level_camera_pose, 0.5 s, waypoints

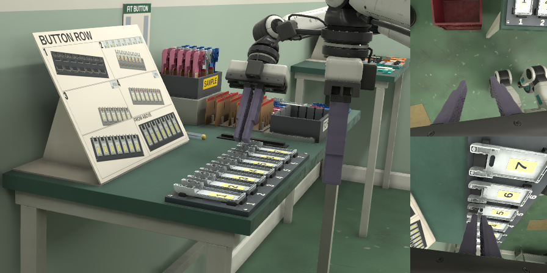R 98 315 1402, -21 82 -53, 93 0 -36, 7. L 201 257 953, 0 100 0, 18 0 98, 51. Base. Camera 379, 1 22 97, 100 -6 0
R525579600479582447593500464007 L550564488500600500518500598051 B500500500

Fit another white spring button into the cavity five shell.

R524582595479582446593500464006
